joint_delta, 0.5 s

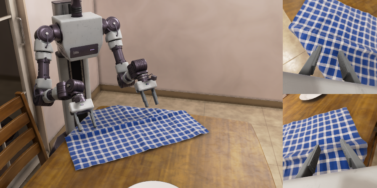R joints 23 17 -15 108 -12 -77 -143, 653 -218 45, 78 -8 -62, -11 -99 -1, 61. L joints 27 1 -10 106 4 -94 4, 639 155 54, 63 -3 -78, -5 -100 0, 50. Torso joints 603. Camera 1791 -636 813, -76 48 -44, 53 85 0

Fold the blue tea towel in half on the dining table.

R514508479480514507510512 L511477550450487561450529
